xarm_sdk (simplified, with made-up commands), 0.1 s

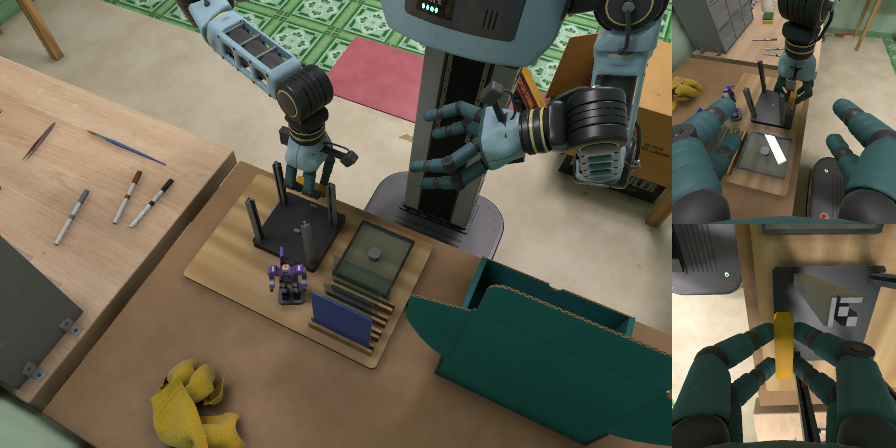R 395 -148 100, 3 -1 -100, 100 0 3, 10, tips 19 -13 130, 19 13 131, -19 13 131, -19 -13 131. L 378 58 286, 19 -86 -47, -98 -21 0, 83, tips 19 50 131, 19 -50 131, -19 -50 131, -19 50 131. Base. Camera 884 183 870, -47 -27 -84, -46 89 -3
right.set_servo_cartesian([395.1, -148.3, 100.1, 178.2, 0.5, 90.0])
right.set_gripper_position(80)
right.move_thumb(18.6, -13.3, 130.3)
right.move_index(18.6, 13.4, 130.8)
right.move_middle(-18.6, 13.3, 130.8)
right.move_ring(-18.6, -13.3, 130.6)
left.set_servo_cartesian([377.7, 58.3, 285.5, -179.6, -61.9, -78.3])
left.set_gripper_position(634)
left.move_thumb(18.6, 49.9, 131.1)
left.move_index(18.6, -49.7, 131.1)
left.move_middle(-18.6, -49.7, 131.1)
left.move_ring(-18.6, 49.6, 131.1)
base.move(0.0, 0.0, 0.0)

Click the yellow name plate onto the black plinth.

right.set_servo_cartesian([394.9, -149.2, 59.6, 178.0, 0.3, 89.8])
right.set_gripper_position(0)
right.move_thumb(18.6, -2.2, 125.7)
right.move_index(18.6, -5.3, 122.3)
right.move_middle(-18.6, -5.5, 122.3)
right.move_ring(-18.6, 5.6, 122.2)
left.set_servo_cartesian([377.5, 58.3, 285.6, -179.6, -61.8, -78.4])
left.set_gripper_position(638)
left.move_thumb(18.6, 50.2, 131.6)
left.move_index(18.6, -50.3, 131.2)
left.move_middle(-18.6, -50.3, 131.2)
left.move_ring(-18.6, 50.3, 131.2)
base.move(-0.2, -0.1, 0.0)
